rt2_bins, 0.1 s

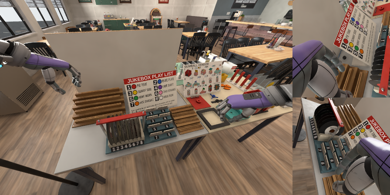R 416 -299 302, 0 1 -100, 34 94 1, 14, tips 16 32 125, 21 61 126, 4 61 126, -13 62 122. L 418 338 412, 0 0 -100, -89 45 0, 42, tips 15 -19 125, 21 -75 125, 4 -75 125, -13 -76 121. Base. Head 6 42. Camera 142 8 639, 74 8 -67, 11 -99 0

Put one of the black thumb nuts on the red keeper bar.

0 128 128 128 128 128 128 218 128 128 128 128 128 128 128 128 128 128 128 128 128 128 128 128 128 128 144 128 128 128 128 128 128 128 128 128 128 128 128 129 133 123 128 128
